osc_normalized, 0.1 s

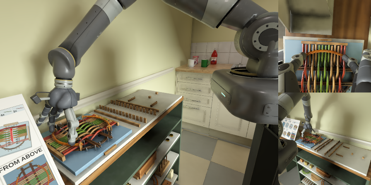R 709 101 82, 11 22 -97, 92 -40 1, 117, tips 0 -72 176, 30 121 160, 0 69 177, -30 124 157. Base. Camera 309 518 390, 20 -93 -31, -98 -20 -4

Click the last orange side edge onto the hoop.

[0.000, 0.000, 0.007, 0.000, 0.000, 0.000, -0.54, 0.000, 0.000, 0.000, 0.000, 0.000, 0.000, 0.000, 0.000, 0.000, 0.000, 0.000, 0.000, 0.000, 0.000, 0.000]
